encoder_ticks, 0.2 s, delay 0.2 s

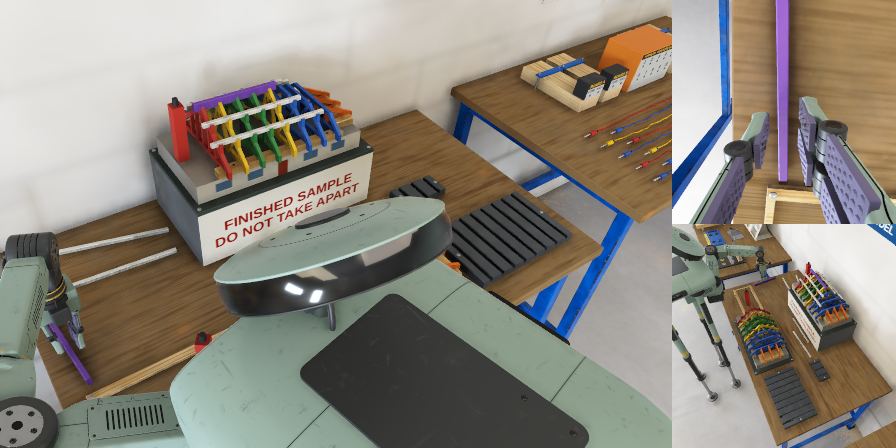R joints -71 106 89 106 74 87 -29, 686 136 56, -1 0 -100, -11 -99 0, 24. Torso joints 616. Base. Camera -130 340 1062, 46 -57 -68, -73 -68 7
1244,3256,3061,3257,2892,3037,1718,24,616,0,0,2048

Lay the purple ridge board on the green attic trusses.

1242,3250,3066,3256,2898,3030,1720,24,616,0,0,2048
